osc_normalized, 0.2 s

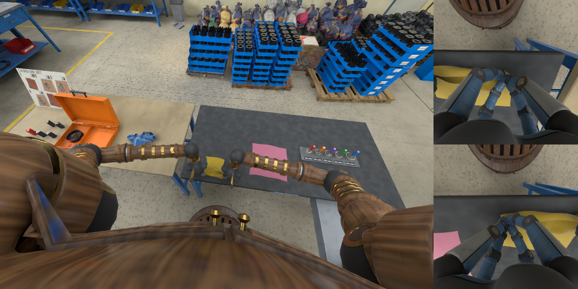R 417 -30 826, -1 5 -100, 71 71 3, 2, tips 0 -7 182, 14 1 180, 1 15 179, -8 4 183. L 418 174 825, -1 -5 -100, -71 71 -3, 0, tips 0 2 178, 17 -2 177, 0 -12 176, -13 -2 178. Base. Camera 102 11 1743, 50 7 -86, 15 -99 0

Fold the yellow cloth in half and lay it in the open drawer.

[0.001, -0.004, 0.008, 0.000, 0.000, 0.000, 1.00, 0.000, -0.143, 0.044, 0.127, 0.002, 0.059, 0.001, 0.116, 0.055, -0.170, -0.001, 0.074, 0.000, 0.003, 0.009, 0.000, 0.000, 0.000, 1.00, 0.000, 0.137, 0.048, 0.097, 0.001, 0.053, 0.000, -0.104, 0.047, -0.113, 0.000, 0.050, 0.000, 0.000, 0.000]
